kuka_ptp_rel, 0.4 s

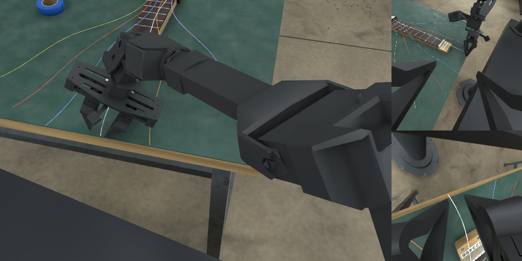R joints 60 40 69 22 55 37, 301 66 871, -11 42 -90, -18 88 43, 26. L joints 35 -37 143 41 32 120, 264 241 1023, 37 -69 -62, -90 -42 -8, 66. Camera -27 -251 1380, 58 25 -77, 39 -92 0

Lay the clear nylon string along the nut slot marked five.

R: PTP_REL {A1 -0.11, A2 -1.12, A3 -0.09, A4 -0.48, A5 1.98, A6 1.02}
R: GRIP(65.5)
